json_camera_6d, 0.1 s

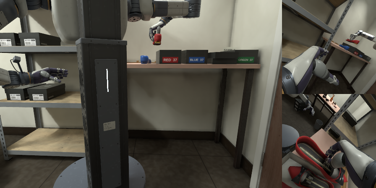R 101 -410 1214, -6 97 22, -100 -4 -7, 0, tips 15 40 123, 24 53 125, 6 53 125, -10 42 57, -22 41 51. L -425 -96 866, 95 19 23, 10 53 -84, 96, tips 15 12 123, 21 -106 124, 4 -106 125, -13 -107 122, -28 -104 102. Base. Camera 854, 0 -98 -21
{"right": {"position": [0.101, -0.410, 1.214], "rotation": [0.062, 0.219, -0.974, -0.996, -0.044, -0.073], "gripper": 0.000, "thumb": [0.015, 0.040, 0.123], "index": [0.024, 0.053, 0.125], "middle": [0.006, 0.053, 0.125], "ring": [-0.010, 0.042, 0.057], "little": [-0.022, 0.041, 0.051]}, "left": {"position": [-0.425, -0.096, 0.866], "rotation": [0.283, -0.827, -0.485, 0.103, 0.529, -0.842], "gripper": 0.096, "thumb": [0.015, 0.012, 0.123], "index": [0.021, -0.106, 0.124], "middle": [0.004, -0.106, 0.125], "ring": [-0.013, -0.107, 0.122], "little": [-0.028, -0.104, 0.102]}, "base": [0.000, 0.000, 0.000]}

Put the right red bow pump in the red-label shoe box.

{"right": {"position": [0.165, -0.416, 1.209], "rotation": [0.097, 0.210, -0.973, -0.993, -0.052, -0.110], "gripper": 0.000, "thumb": [0.021, 0.079, 0.099], "index": [0.018, 0.033, 0.114], "middle": [0.005, 0.033, 0.112], "ring": [-0.011, 0.042, 0.056], "little": [-0.021, 0.041, 0.051]}, "left": {"position": [-0.425, -0.096, 0.866], "rotation": [0.283, -0.827, -0.485, 0.102, 0.529, -0.842], "gripper": 0.096, "thumb": [0.015, 0.012, 0.123], "index": [0.021, -0.106, 0.124], "middle": [0.004, -0.106, 0.125], "ring": [-0.013, -0.107, 0.122], "little": [-0.028, -0.104, 0.102]}, "base": [0.000, 0.000, 0.000]}
